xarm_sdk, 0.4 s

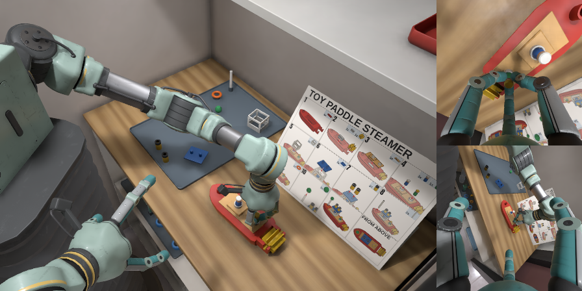R 368 -37 327, 7 84 -53, 96 8 26, 142, tips 0 -82 147, 71 41 147, -71 41 147. L 567 180 67, -2 1 -100, -67 74 2, 9, tips 0 12 147, 11 -7 146, -11 -7 146. Base. Camera 597 -318 881, -17 65 -74, 97 24 -1
right.set_servo_cartesian([368.4, -37.3, 326.9, 154.1, -53.8, 116.1])
right.set_gripper_position(850)
right.move_thumb(0.0, -81.8, 146.7)
right.move_index(70.7, 40.8, 146.7)
right.move_middle(-70.7, 40.8, 146.7)
left.set_servo_cartesian([567.1, 179.7, 67.3, 179.0, -0.6, -138.0])
left.set_gripper_position(55)
left.move_thumb(0.0, 11.6, 146.7)
left.move_index(11.0, -6.7, 146.4)
left.move_middle(-11.4, -6.7, 146.3)
base.move(0.0, 0.0, 0.0)

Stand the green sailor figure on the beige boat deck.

right.set_servo_cartesian([368.3, -37.1, 327.0, 154.2, -53.6, 116.1])
left.set_servo_cartesian([566.6, 178.9, 66.5, 178.9, -0.6, -138.0])
left.set_gripper_position(127)
left.move_thumb(0.0, 19.6, 146.5)
left.move_index(16.7, -10.4, 146.3)
left.move_middle(-16.2, -9.3, 146.3)
